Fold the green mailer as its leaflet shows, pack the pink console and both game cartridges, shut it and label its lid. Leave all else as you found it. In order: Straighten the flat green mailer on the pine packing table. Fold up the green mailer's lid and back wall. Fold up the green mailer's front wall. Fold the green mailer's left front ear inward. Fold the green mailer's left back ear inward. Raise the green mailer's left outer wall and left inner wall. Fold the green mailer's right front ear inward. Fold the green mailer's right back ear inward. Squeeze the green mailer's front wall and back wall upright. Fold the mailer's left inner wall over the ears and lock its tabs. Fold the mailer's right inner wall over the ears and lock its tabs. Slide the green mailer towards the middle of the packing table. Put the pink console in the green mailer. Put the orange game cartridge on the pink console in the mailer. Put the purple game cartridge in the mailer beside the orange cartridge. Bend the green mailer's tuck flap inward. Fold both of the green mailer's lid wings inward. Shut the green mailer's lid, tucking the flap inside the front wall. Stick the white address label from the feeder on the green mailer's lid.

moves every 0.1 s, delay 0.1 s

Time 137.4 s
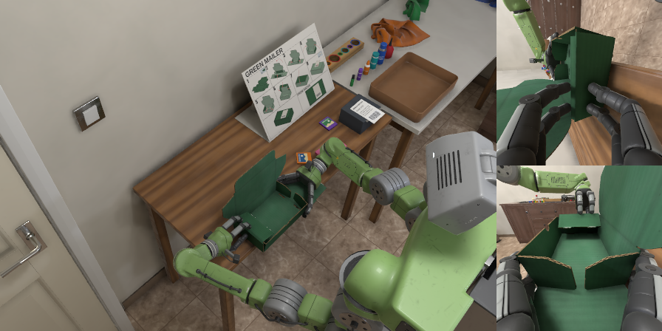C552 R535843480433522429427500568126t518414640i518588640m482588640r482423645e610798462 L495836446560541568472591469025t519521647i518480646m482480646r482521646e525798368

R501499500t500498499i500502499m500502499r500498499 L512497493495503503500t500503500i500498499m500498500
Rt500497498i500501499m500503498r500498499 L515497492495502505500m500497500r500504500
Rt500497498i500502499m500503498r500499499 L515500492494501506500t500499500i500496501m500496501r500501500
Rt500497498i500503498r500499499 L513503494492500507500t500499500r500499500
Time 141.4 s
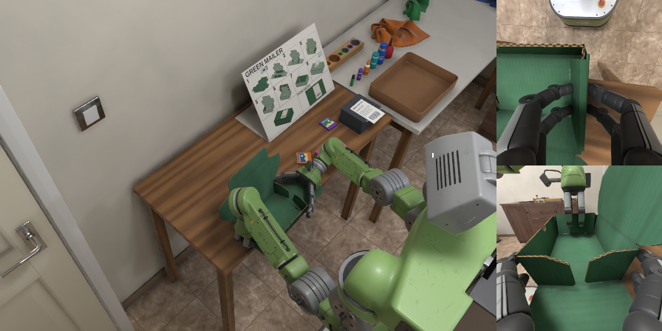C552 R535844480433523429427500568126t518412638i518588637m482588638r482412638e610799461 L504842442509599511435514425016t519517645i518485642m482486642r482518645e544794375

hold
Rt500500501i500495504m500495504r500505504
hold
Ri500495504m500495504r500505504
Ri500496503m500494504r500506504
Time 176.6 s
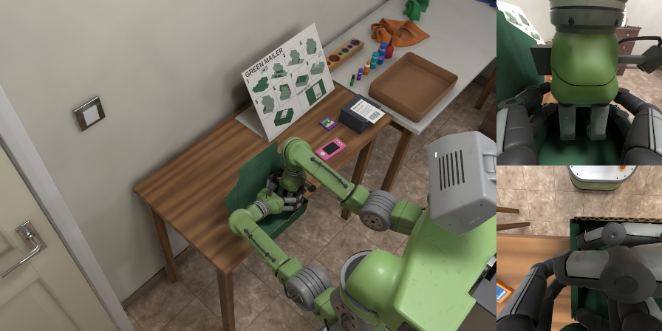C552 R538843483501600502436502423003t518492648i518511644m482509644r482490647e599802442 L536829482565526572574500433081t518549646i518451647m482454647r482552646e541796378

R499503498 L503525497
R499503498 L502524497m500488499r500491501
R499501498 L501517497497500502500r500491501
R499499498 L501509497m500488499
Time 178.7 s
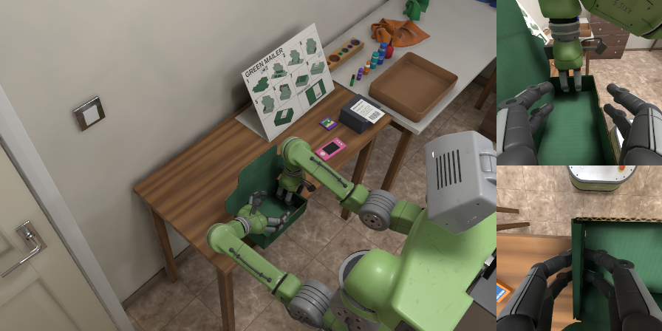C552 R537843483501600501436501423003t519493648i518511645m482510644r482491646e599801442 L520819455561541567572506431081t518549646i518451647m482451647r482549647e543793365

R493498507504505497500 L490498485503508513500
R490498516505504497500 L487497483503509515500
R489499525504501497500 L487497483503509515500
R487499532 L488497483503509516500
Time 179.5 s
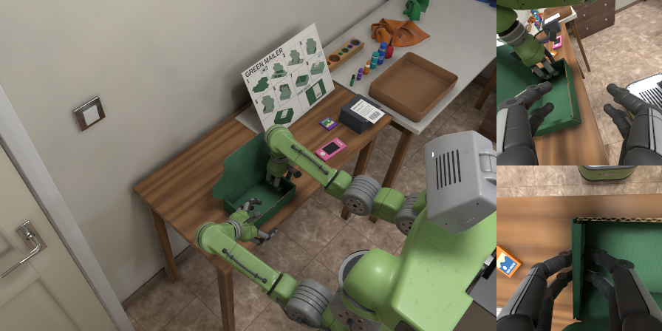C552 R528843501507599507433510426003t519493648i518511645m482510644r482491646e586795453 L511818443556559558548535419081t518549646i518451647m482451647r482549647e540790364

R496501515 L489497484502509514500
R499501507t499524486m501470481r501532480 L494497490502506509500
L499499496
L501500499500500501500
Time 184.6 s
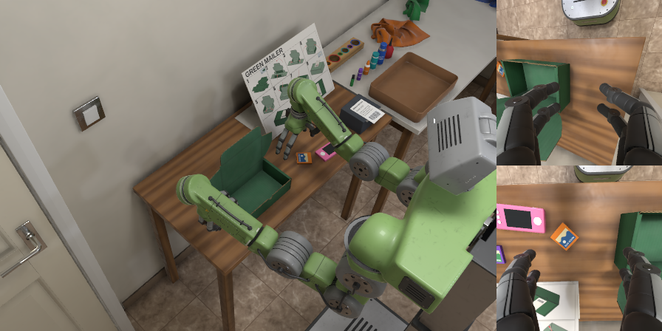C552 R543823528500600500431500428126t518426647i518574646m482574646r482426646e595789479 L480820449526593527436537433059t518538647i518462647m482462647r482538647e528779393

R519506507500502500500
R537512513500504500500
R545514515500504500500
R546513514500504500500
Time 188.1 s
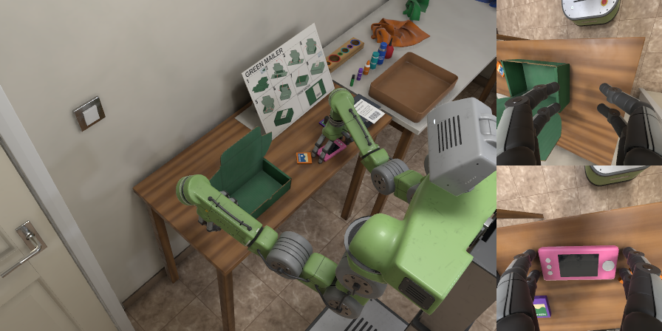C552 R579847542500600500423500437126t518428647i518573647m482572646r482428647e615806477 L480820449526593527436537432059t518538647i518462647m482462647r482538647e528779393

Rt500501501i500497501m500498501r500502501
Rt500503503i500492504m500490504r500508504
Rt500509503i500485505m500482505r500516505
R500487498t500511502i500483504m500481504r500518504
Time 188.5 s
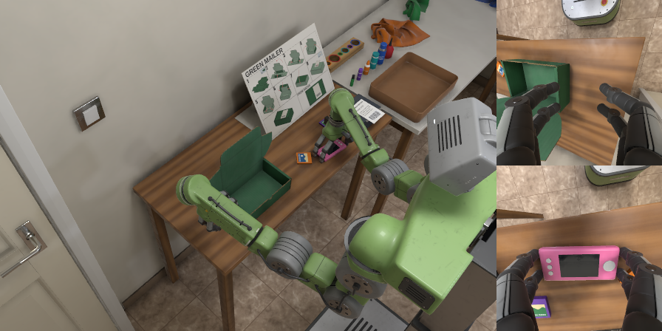C552 R579847542500600500423500437118t518433647i518567647m482566647r482433647e615806477 L480820449526593527436537432059t518538647i518462647m482462647r482538647e528779393

R499467497i500485503m500483503r500518503
R492454493500499501500t500510502
R482456484500498500500
R471468476500498500500
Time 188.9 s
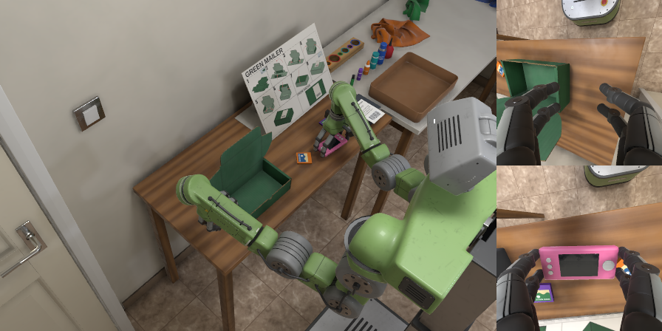C552 R578836541500600500423500436115t518434648i518565648m482565648r482434648e615799477 L480820449526593527436537432059t518538647i518462647m482462647r482538647e528779393

R461483472500498500500
R455493470499498500500
R453496470499498500500
R454496470500498501500
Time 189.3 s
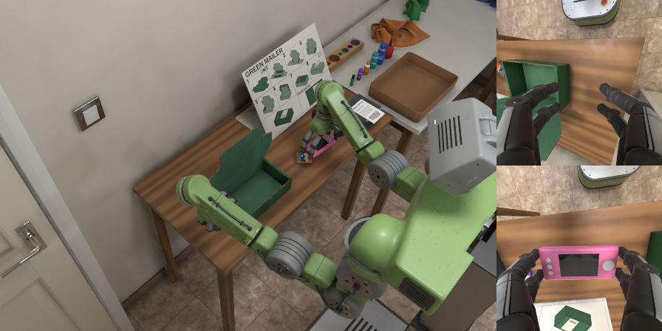C552 R563828529500600500425501434115t518434648i518565648m482565648r482434648e609792473 L480820448526593527436537432059t518538647i518462647m482462647r482538647e528779393

R455496470500498501500
R456497469500498501500
R456498468
R456499467500498500500
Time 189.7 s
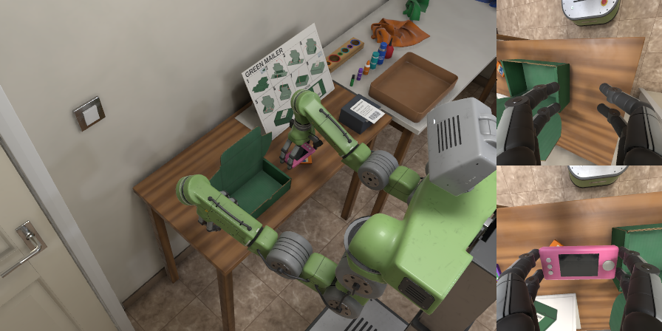C552 R543827517500600500427501432115t518434648i518565648m482565648r482434648e600789470 L480820449526593527436537432059t518538647i518462647m482462647r482538647e528779393

R457498468500498501500
R457498468500498501500
R457499468500498501500
R456499467500498501500
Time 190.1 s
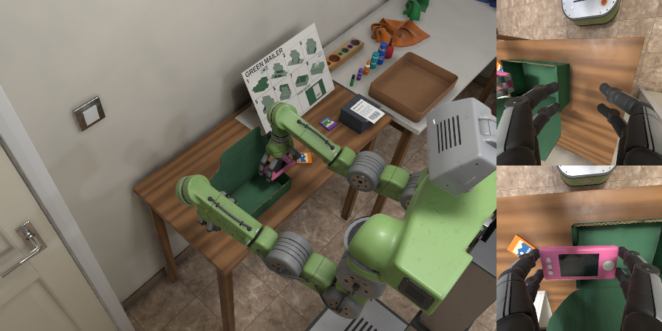C552 R524827503501600501428501430115t518434648i518565648m482565648r482434648e589785466 L480820448526593527436537432059t518538647i518462647m482462647r482538647e528779393

R456499467499498501500
R467498475
R485498488500499501500
hold
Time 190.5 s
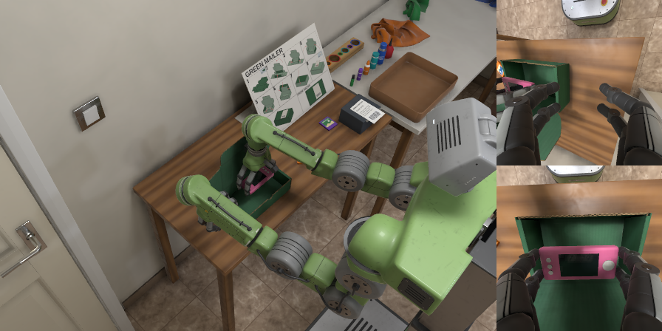C552 R506827490501600500430501428115t518434648i518565648m482565648r482434648e577780463 L480820448526593527436537432059t518538647i518462647m482462647r482538647e528779393

hold
hold
R501499500500500501500
R501499500
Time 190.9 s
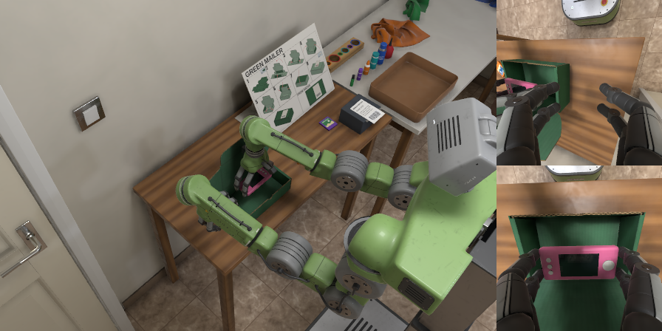C552 R506827489500600500431500428115t518434648i518565648m482565648r482434648e576780462 L480820448526593527436537433059t518538647i518462647m482462647r482538647e528779393

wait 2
Re500483501
hold
R503499501
Re501484501
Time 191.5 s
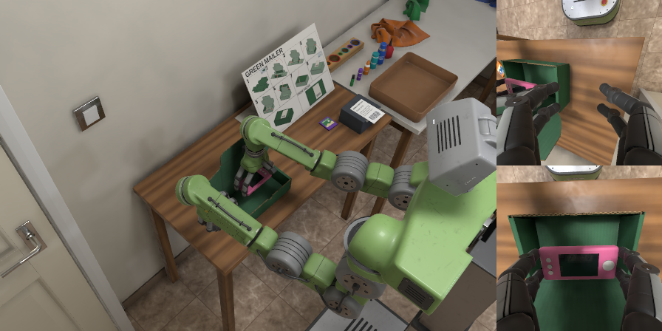C552 R505827489500600500431500428115t518434648i518565648m482565648r482434648e576780463 L480820448526593527436537433059t518538647i518462647m482462647r482538647e528779393

hold
hold
R502514501
R502529501
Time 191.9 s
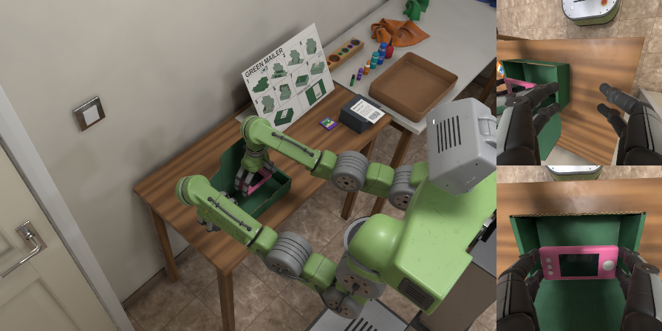C552 R506827490500600500431500428115t518434648i518565648m482565648r482434648e577780463 L480820448526593527436537433059t518538647i518462647m482462647r482538647e528779393

R502537502
R501534502
R501528501
R501519500
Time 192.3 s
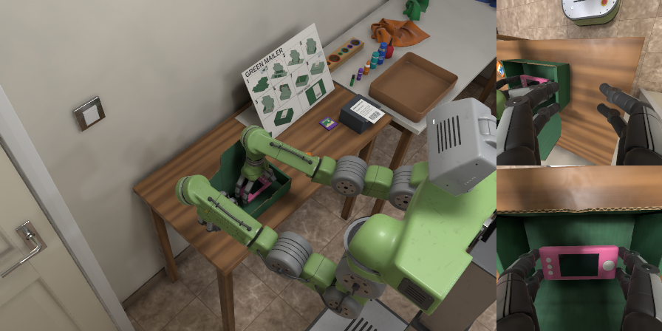C552 R506841490500600500431500428115t518434648i518565648m482565648r482434648e578787463 L480820448526593527436537433059t518538647i518462647m482462647r482538647e528779393

R502510500
hold
hold
hold
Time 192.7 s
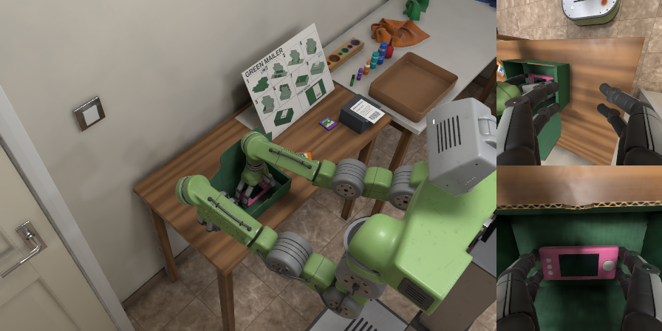C552 R506846490500600500431500428115t518434648i518565648m482565648r482434648e578790463 L480820448526593527436537433059t518538647i518462647m482462647r482538647e528779393

hold
hold
Rt500505501i500493502m500491502r500509502
Rt499500500i500500501m500500501r500500501
Rt500499500i500501500m500501500r500499500
Rt500498500i500501500m500501500r500498500
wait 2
R501493500r500501500
R501480500
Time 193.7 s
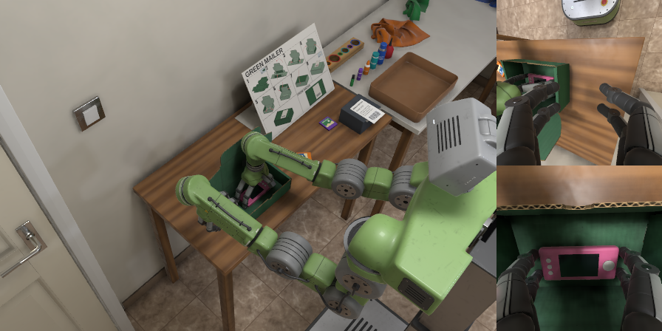C552 R506846490500600500431500428120t518431648i518568648m482567648r482431648e578790462 L480820448526593527436537433059t518538647i518462647m482462647r482538647e528779393

R501471500
R502469500t500499500m500501500r500499500
R502476500i500501499m500502499r500498499
R501487500t500499499i500502499m500502499r500498499
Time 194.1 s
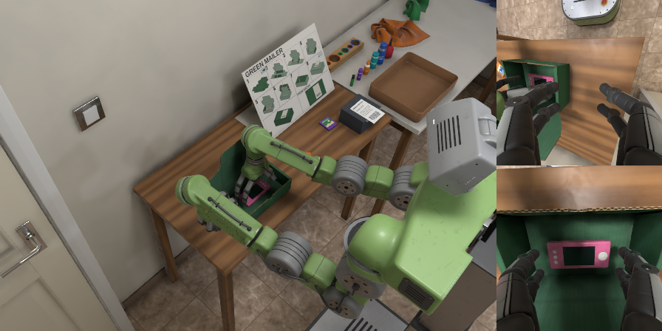C552 R506837491500600500431500428121t518431648i518568648m482567648r482432648e578785463 L480820448526593527436537433059t518538647i518462647m482462647r482538647e528779393

Rt500499499m500502499r500498499
Ri500502499
hold
Rm500501500
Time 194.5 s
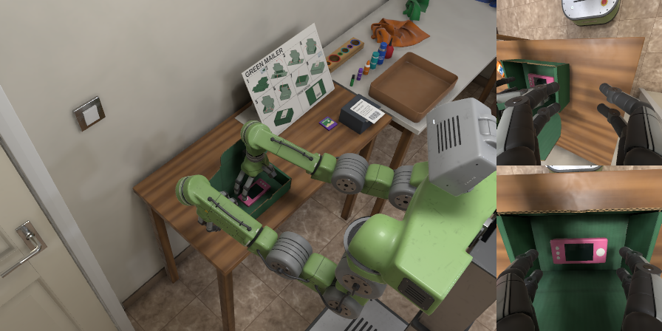C552 R506834491500600500431500428124t518430647i518569647m482570647r482430647e577784463 L480820448526593527436537433059t518538647i518462647m482462647r482538647e528779393

R504497501t500504500i500498500m500497500r500503500
R515489510500503500500t500509500i500492500m500491500r500508500
R528481521500506500500t500512500i500488500m500488500r500512500
R539485529500509500500t500510500i500489500m500488500r500511500
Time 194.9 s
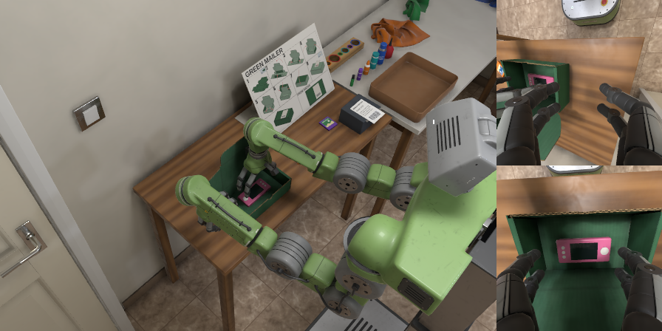C552 R509831493500600500428500430113t518436647i518565647m482564647r482436647e579783463 L480820448526593527436537433059t518538647i518462647m482462647r482538647e528779393

R544492532500511500500t500506500i500489500m500488500r500511500
R545497534500512499500t500504500i500489500m500488500r500512500e525506511
R545497534500513499500t500504500i500489500m500489500r500512500e523506512
R544498534500513499500t500506500i500496500m500495500r500505500
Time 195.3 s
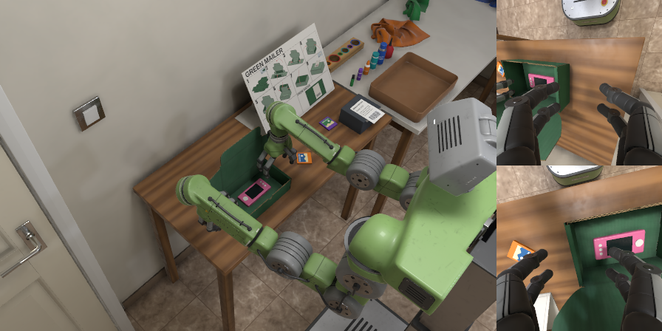C552 R527827507499600500418500442090t518445647i518551647m482549647r482450647e590785467 L480820448526593527436537433059t518538647i518462647m482462647r482538647e528779393

R543498533500513499500t500508500i500495500m500496500r500504500
R538502530500514499500t500503500i500499500m500499500r500501500e518497509 Le499501501
R531506526500516500500i500492500m500492500r500508500
R523511522500518500500t500499500i500498500m500499500r500501500
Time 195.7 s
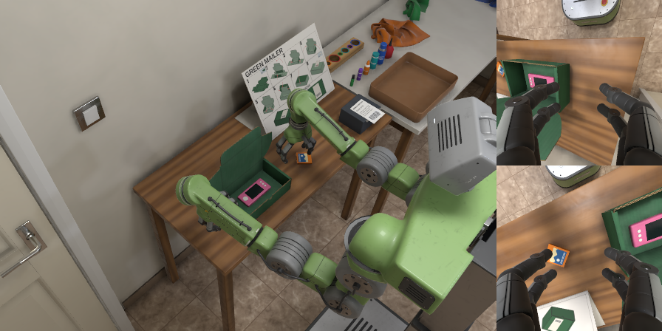C552 R544828521500600500408500460079t518451647i518546647m482545647r482455647e599785471 L480820448526593527436537433059t518538647i518462647m482462647r482538647e528779393

R518515520500519499500t500501500i500499500
R516516519500519499500t500507500i500494500m500495500r500505500
R515514518501517500500t500503500i500501500m500502500r500499500
R510508511501511500500t500502500i500498500m500499500r500502500
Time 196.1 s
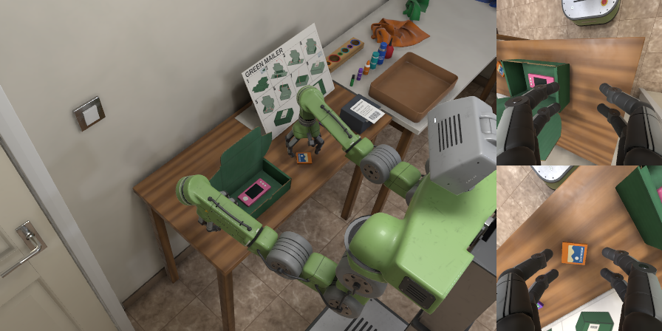C552 R551834530500600499401500487071t518454647i518541647m482541647r482459647e603787475 L480820449526593527436537433059t518538647i518462647m482462647r482538647e528780393

Rt500501500i500504500m500504500r500496500
Rt500501500
hold
Rr500499500
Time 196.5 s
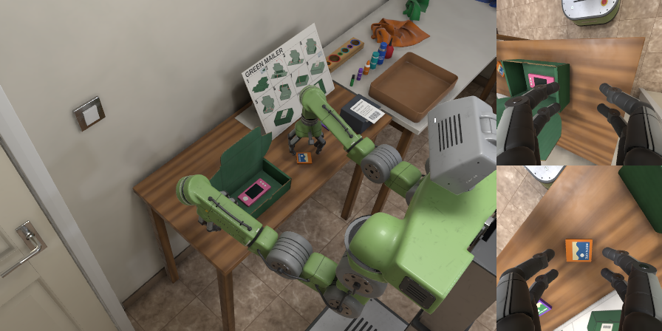C552 R553835532500600500400500494072t518456647i518544647m482544647r482456647e604788476 L480820448526593527436537433059t518538647i518462647m482462647r482538647e528780393

hold
R500500499
hold
R500499499
hold
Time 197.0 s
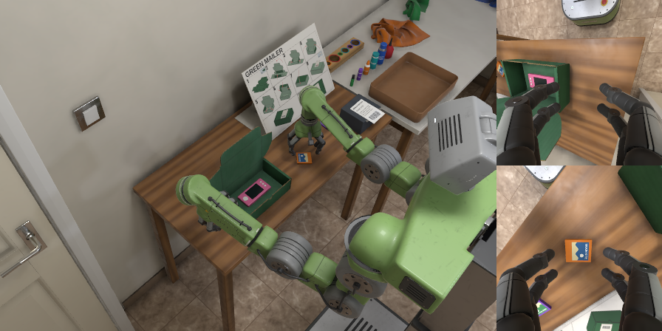C552 R552836532500600500400500493073t518456647i518544647m482544647r482456647e604788476 L480820449526593527436537433059t518538647i518462647m482462647r482538647e528780393

hold
hold
R502515499500502500500t500502500i500497500m500497500r500503500
R502529499500504500500t500506499i500491499m500491499r500509499e502518499
R502530499500504500500t500502500i500497500m500497500r500503500
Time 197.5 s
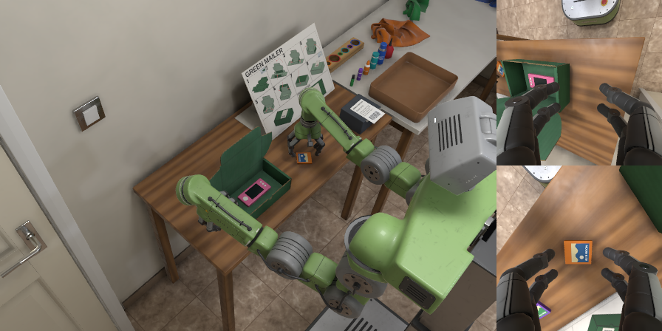C552 R553840531501600500400501495071t518457647i518543647m482543647r482457647e604789475 L480820448526593527436537433059t518538647i518462647m482462647r482538647e528780393

R501521500t500499500i500502500m500502500r500498500
R501511500
hold
hold
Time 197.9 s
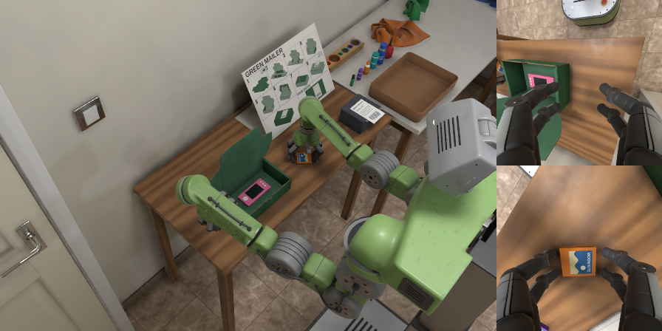C552 R553848532500600500400500498069t518457647i518542647m482542646r482458647e604794475 L480820448526593527436537432059t518538647i518462647m482462647r482538647e528780393

hold
Rt500503500i500497500m500497500r500503500
Rt500508500i500492500m500492500r500508500
Rt500512500i500488500m500488500r500512500
Rt500501500i500497500m500498500r500502500
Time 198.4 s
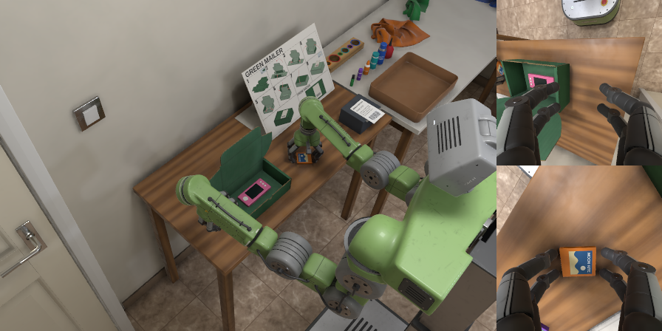C552 R553848532500600500400500498061t518462647i518539647m482539646r482461647e604794475 L480820448526593527436537433059t518538647i518462647m482462647r482538647e528780393

Rt500504499i500493499m500493499r500507499
Rt500504499i500494499m500494499
R501497499i500493499r500507499
R500479499500499500500
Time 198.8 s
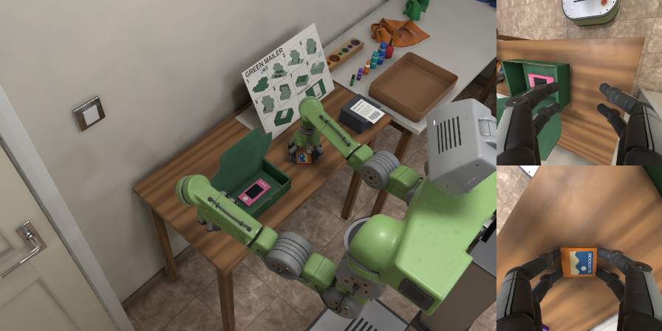C552 R553848532500600500400500498053t518466646i518534646m482534646r482466646e604794475 L480820448526593527436537433059t518538647i518462647m482462647r482538647e528780393

R498459497500498501500
R493452491500492500500
R488459484500486500500
R486474481500483500500
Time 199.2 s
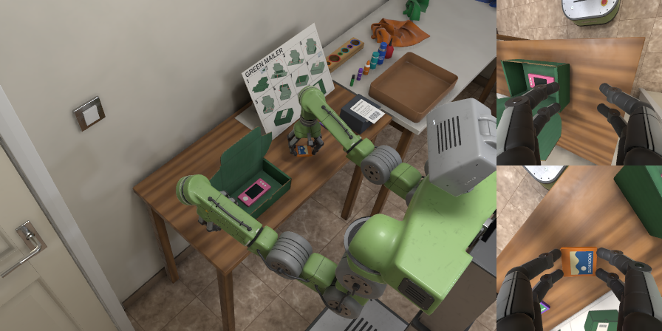C552 R551832529500600500401500490052t518466646i518534646m482534646r482466646e603788475 L480820449526593527436537433059t518538647i518462647m482462647r482538647e528780393

R486488481500482500500
R486495481499482500500
R484496479499483500500
R475497474500486500500
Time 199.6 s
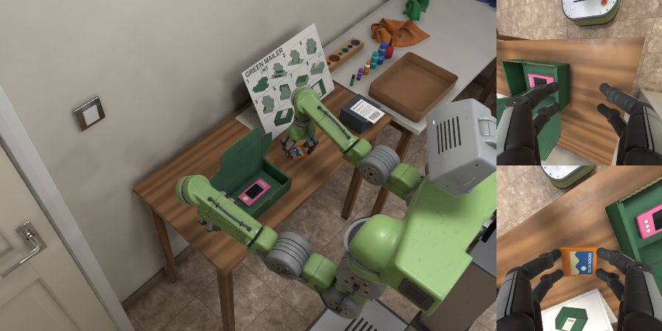C552 R544827521500600500406500465052t518466646i518534646m482534646r482466646e601785472 L480820448526593527436537433059t518538647i518462647m482462647r482538647e528780393

R465498469500488500500
R460499467500489500500e476499493 Le499499501
R459499466500490500500
R460499467500490500500
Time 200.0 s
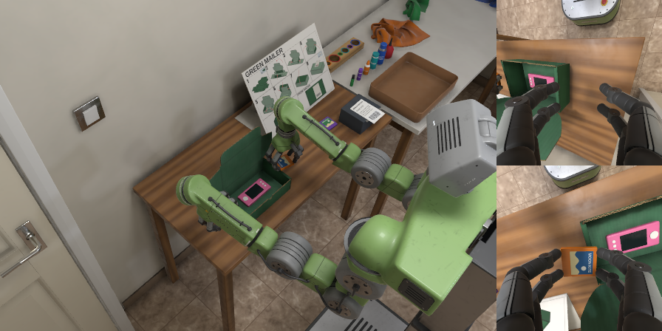C552 R529827508500600500414501448052t518466646i518534646m482534646r482466646e594784468 L480820448526593527436537433059t518538647i518462647m482462647r482538647e528780393

R460499467500490501500
R461500467499490501500
R461499467499490501500
R460498467500490501500
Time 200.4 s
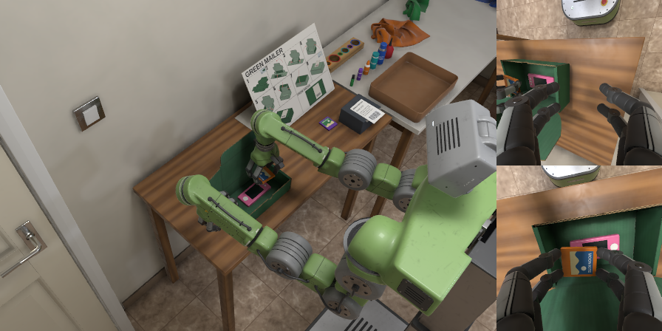C552 R512827494501600500423500436052t518466646i518534646m482534646r482466646e582781464 L480820448526593527436537433059t518538647i518462647m482462647r482538647e528780393

R463499469500490501500
R477499480
R493499493500498501500
hold
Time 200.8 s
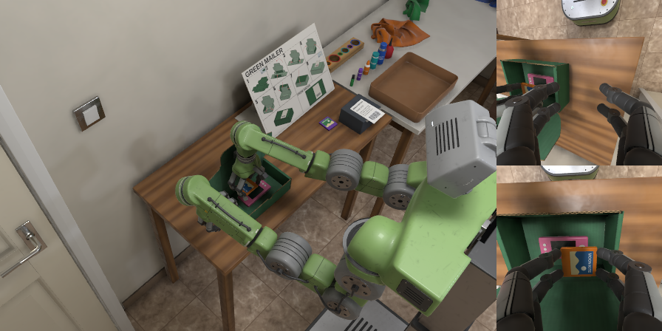C552 R499827483501600500430501428052t518466646i518534646m482534646r482466646e572776460 L479820448526593527436537433059t518538647i518462647m482462647r482538647e528780393

hold
hold
hold
hold
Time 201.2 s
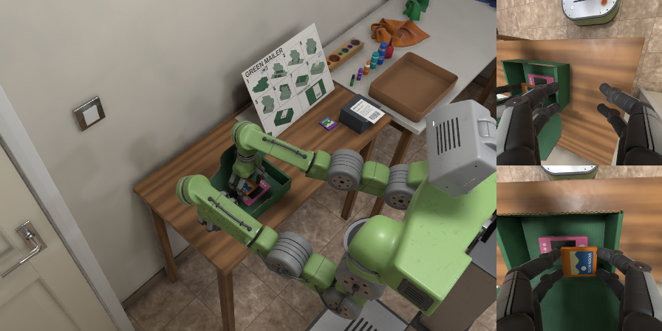C552 R499826484500600500431500428052t518466646i518534646m482534646r482466646e572776460 L480820448526593527436537433059t518538647i518462647m482462647r482538647e528780393

R502499501
hold
hold
hold
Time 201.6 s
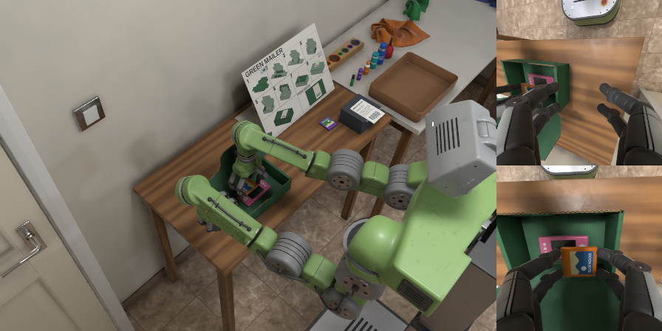C552 R499826484500600500431500428052t518466646i518534646m482534646r482466646e572776461 L480820448526593527436537433059t518538647i518462647m482462647r482538647e528780393

hold
R501523500
R502543500
R503542500
R502525500
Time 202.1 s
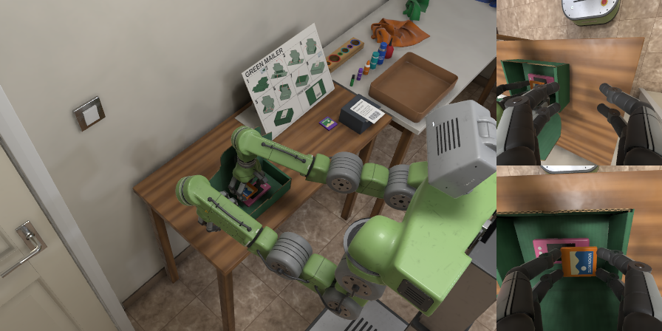C552 R499836484501600500431500428052t518466646i518534646m482534646r482466646e572781461 L480820448526593527436537433059t518538647i518462647m482462647r482538647e528780393

R502511500
hold
hold
hold
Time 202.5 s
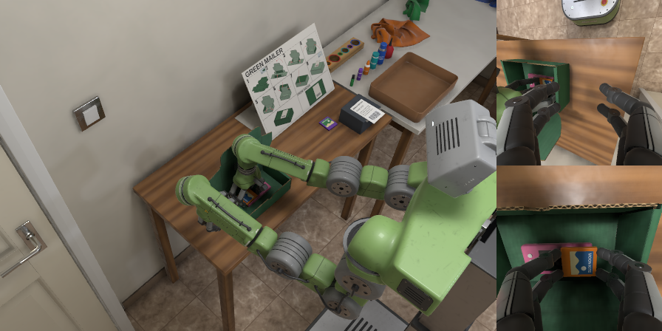C552 R499843484500600500431500428052t518466646i518534646m482534646r482466646e573784460 L480820448526593527436537433059t518538647i518462647m482462647r482538647e528780393

Rt500503500i500496500m500496500r500504500
R501500500t500501500i500499500m500499500r500501500
Rt500499500i500501500m500501500r500499500
Rt500498500i500501500m500501500r500499500
Rt500498500i500502500m500502500r500498500
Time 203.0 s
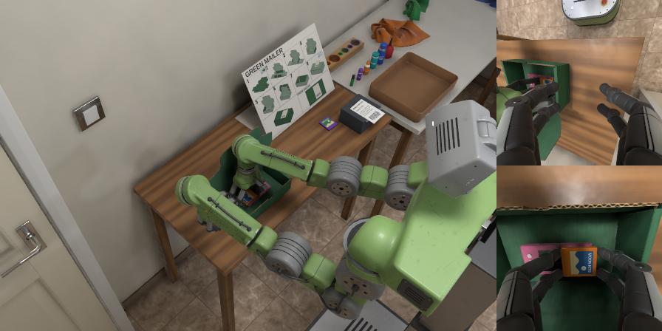C552 R499843484500600500431500428054t518465647i518535646m482535646r482465647e573784460 L480820448526593527436537433059t518538647i518462647m482462647r482538647e528780393

Rt500497500i500503500m500503500r500497500
Rt500494500i500506500m500506500r500494500
Rt500493500i500508500m500508500r500492500
Rt500494500
